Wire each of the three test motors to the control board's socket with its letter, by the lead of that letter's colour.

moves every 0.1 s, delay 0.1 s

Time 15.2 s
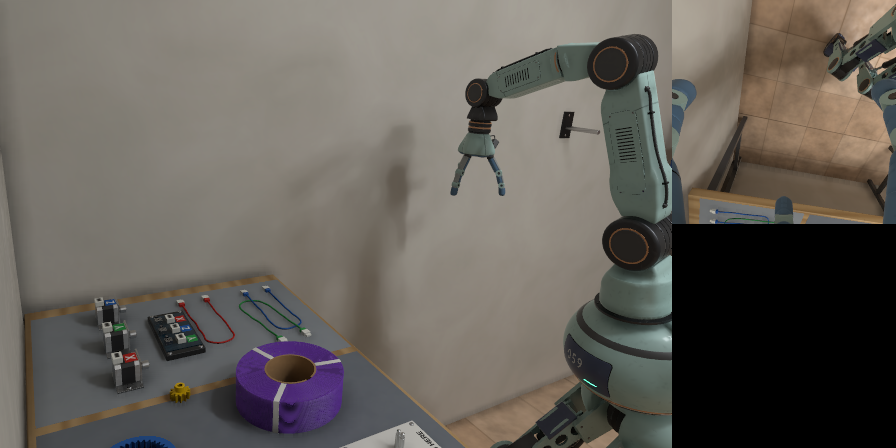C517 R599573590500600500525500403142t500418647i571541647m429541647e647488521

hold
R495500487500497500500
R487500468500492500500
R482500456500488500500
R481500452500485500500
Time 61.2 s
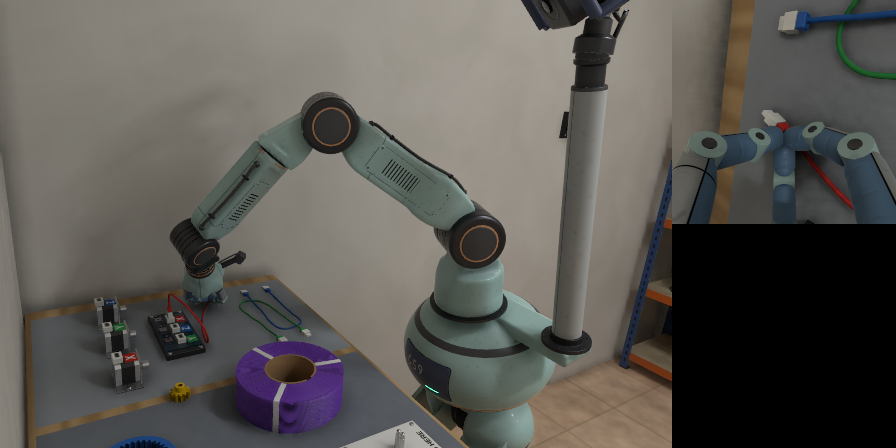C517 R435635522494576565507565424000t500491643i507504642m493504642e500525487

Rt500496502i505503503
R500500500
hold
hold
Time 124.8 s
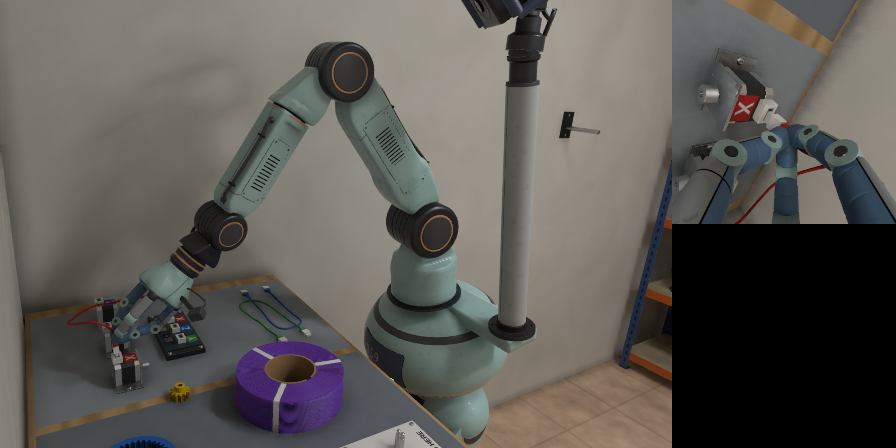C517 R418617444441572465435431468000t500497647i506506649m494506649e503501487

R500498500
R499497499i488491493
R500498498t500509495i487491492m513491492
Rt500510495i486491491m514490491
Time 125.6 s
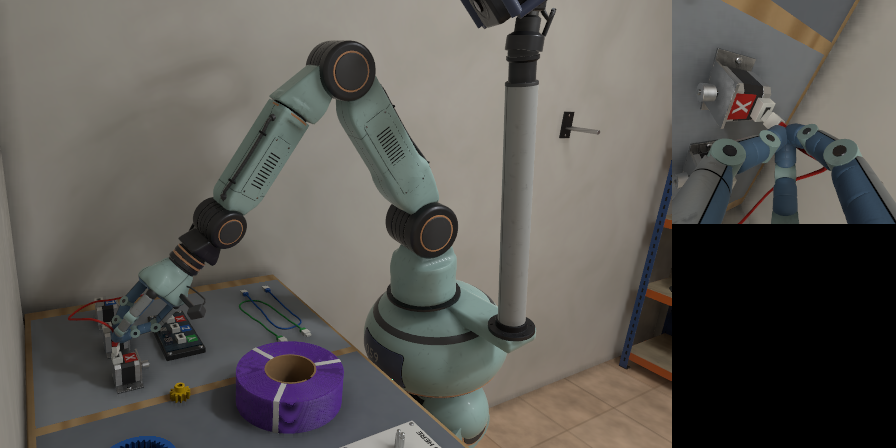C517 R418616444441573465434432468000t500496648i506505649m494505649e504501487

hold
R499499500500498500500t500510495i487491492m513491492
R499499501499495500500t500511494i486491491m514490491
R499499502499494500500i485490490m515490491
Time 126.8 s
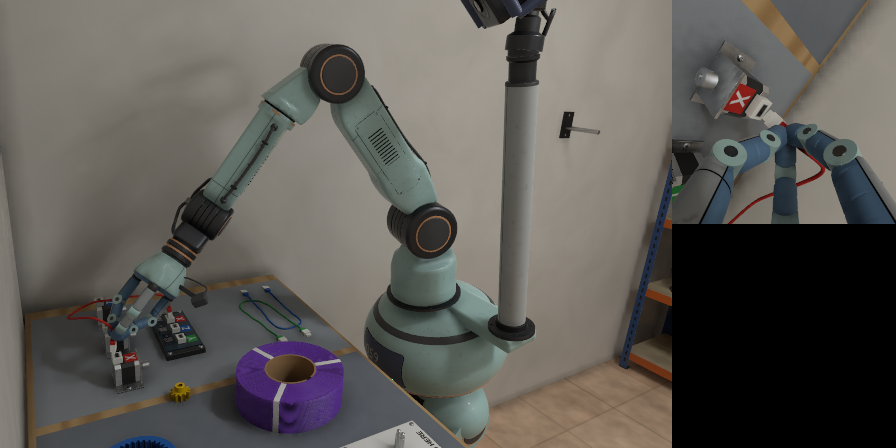C517 R417615444454572447446430453000t500496648i506505649m494505649e500502491

R498500502498485499500t500511494i485490491m514490491
R499500502499490499500t500512493i484489489m516489490
Rt500513493i483489489m517489489
Rt500511494i485490490m515490491
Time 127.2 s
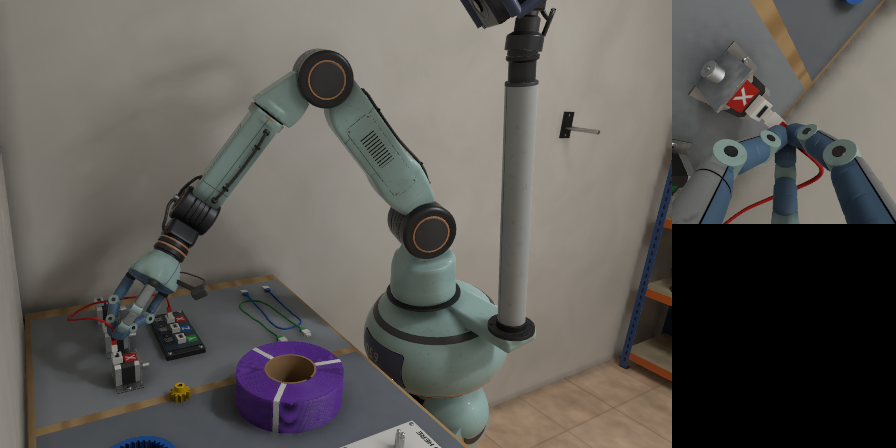C517 R417615445465571439454430445000t500496648i506505649m494505649e496505494

Rt500509496i488492493m512492493
R500500500500500501500i488492492
R500501500501496501500t500509495
R501502501503493502500t500510495i486491492m513491492
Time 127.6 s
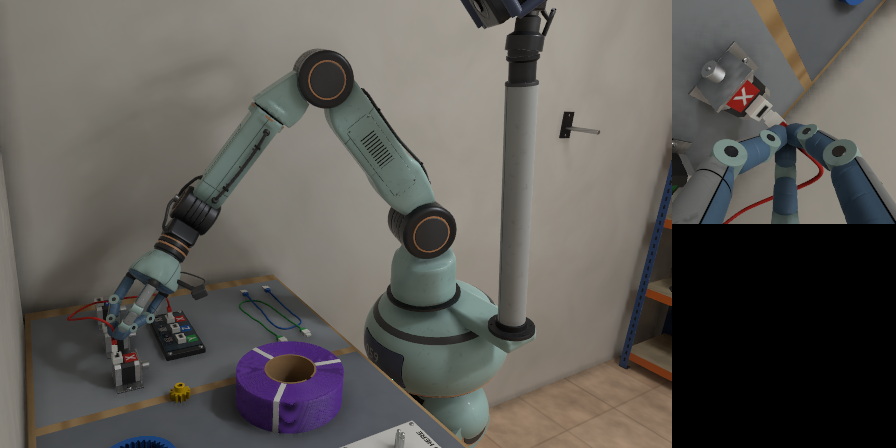C517 R417615445465571439455430445000t500496648i506505649m494505649e496505494

R500501501502495501500t500511494i485490491m514490491
Rt500512494i484489490m515489490
R500501500500499500500t500513493i483489489m517489489
Rt500510495i487491492m513491492
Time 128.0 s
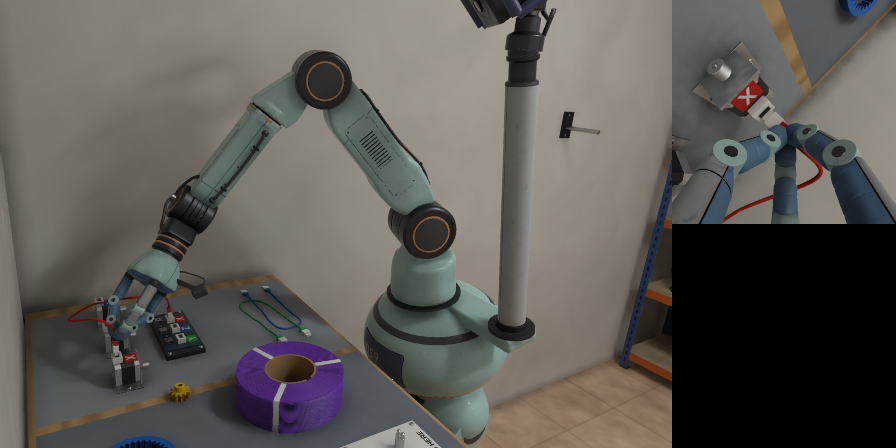C517 R417615445468572438459431441000t500496648i506505650m494505649e495505494

R500500500t500509495i488492492m512491492
hold
R501500500t500510495i487491492m513491492
R501502501501500501500t500509495m512491492
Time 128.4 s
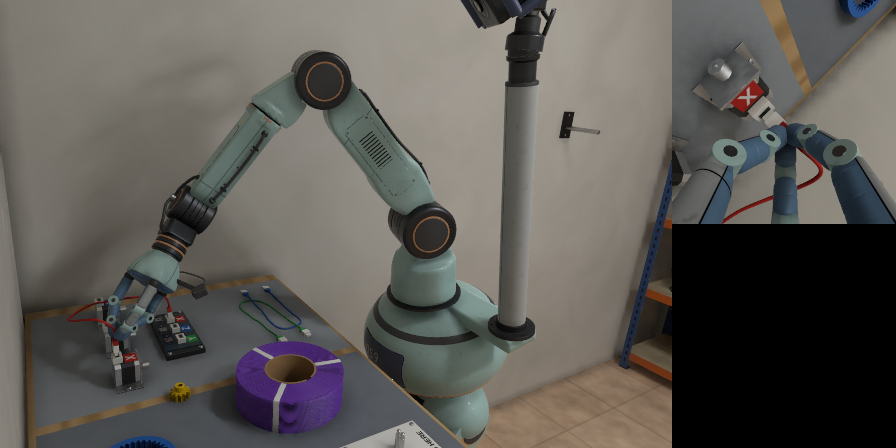C517 R417615445468572438459431441000t500496648i506505649m494505649e495505494

R500503500
R500503500t500510495m513491492
R500504500m512492492
R500505501m512492493
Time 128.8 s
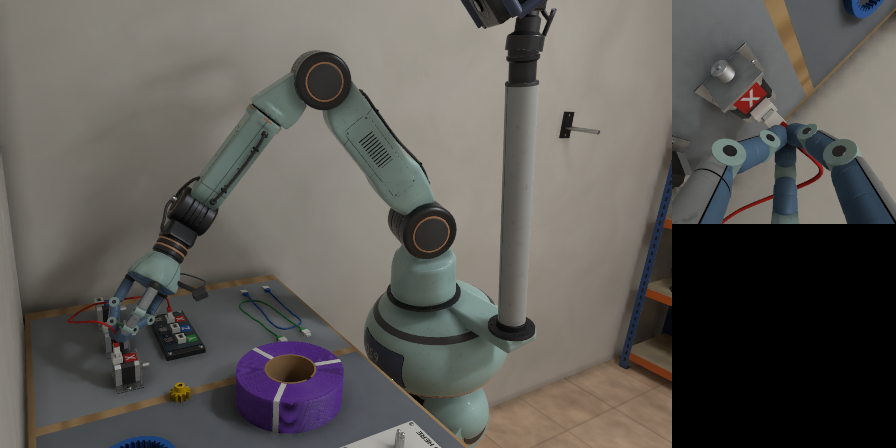C517 R418616445468572439460431440000t500496648i506505649m494505649e495506494

R500504500
Ri488491492
hold
hold
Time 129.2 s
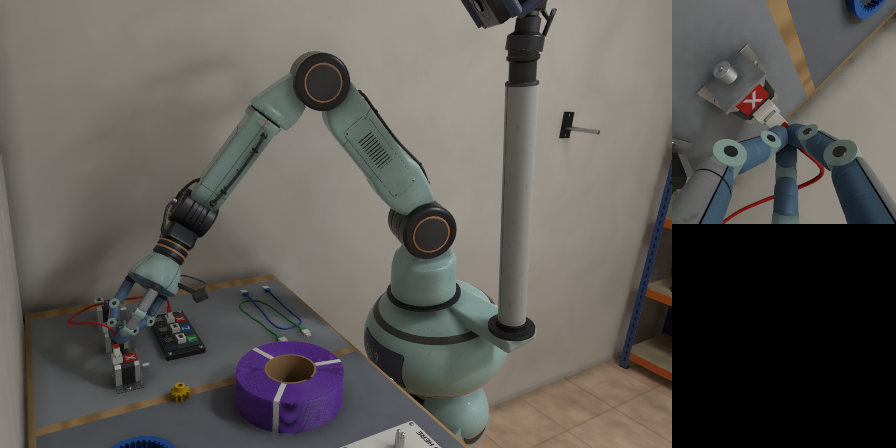C517 R418617445467572438460431440000t500496648i506506650m494506649e494506494

R500504500
R500506501
R501507501
R501508500t500508496
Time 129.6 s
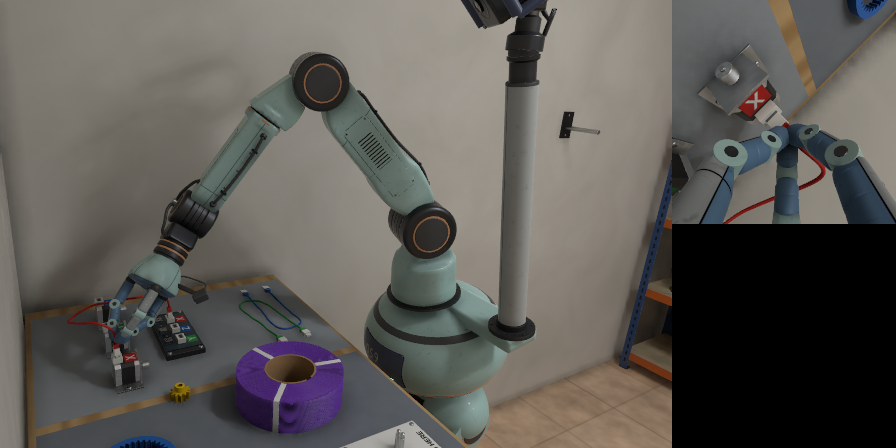C517 R418618446467572438460430440000t500497648i507506650m494507649e494506494

R500508500i487490492
R500508500
R500508500m512489492
hold
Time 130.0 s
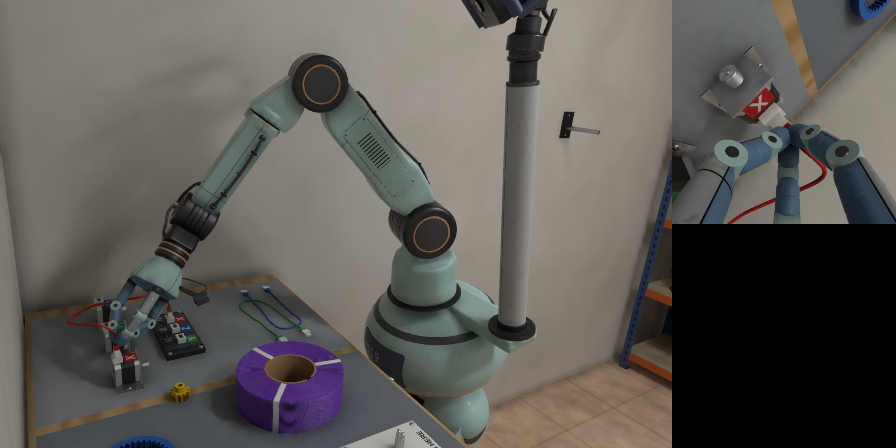C517 R418619446467571438460430441000t500498647i507508650m494508649e493507494

hold
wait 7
R500502499
R500498500
R500497500
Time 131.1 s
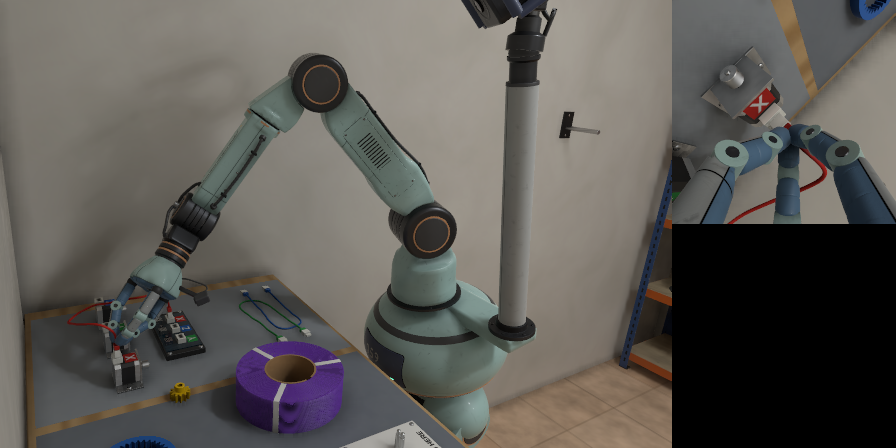C517 R418619446467571438460430441000t500498647i507508650m494508649e493507494

hold
Rt500509495i486490491m513489491
R500499500t500510494i485489490m515489490
Rt500511494i484489490m516488490
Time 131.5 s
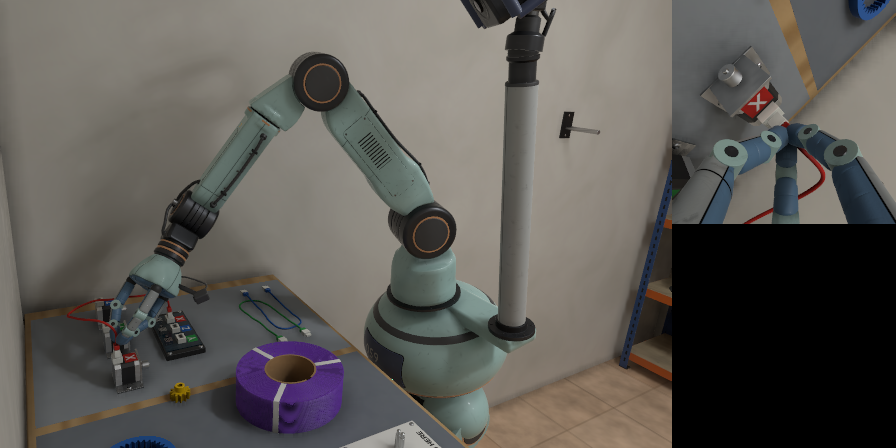C517 R418618446468572439460431440000t500497648i507506650m494506649e494506494

Rt500512493i483488488m517488489
Rt500513493i481488488m518488488
Rt500514492i480487487m519487487
Rt500515492i479487486m520486486
